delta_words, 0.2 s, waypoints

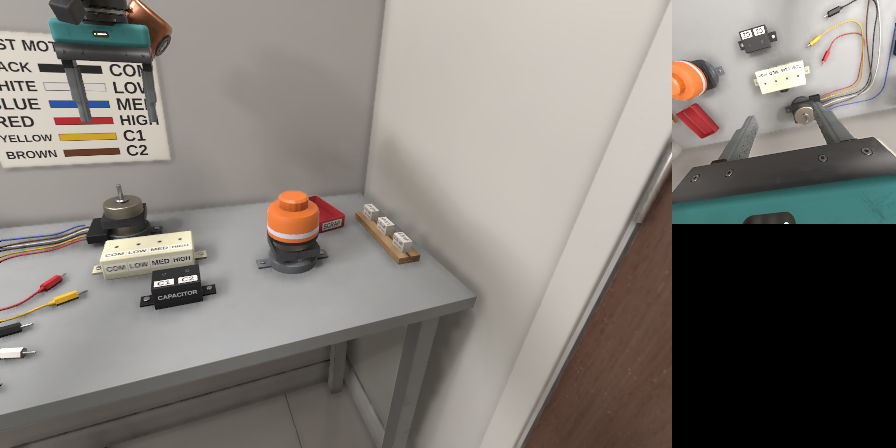R -320 121 552, -1 100 0, -93 -1 -37, 77. Camera 389, 3 46 89, 100 -7 0

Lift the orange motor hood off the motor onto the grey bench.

R right 63 down 13 away 7 cw 14
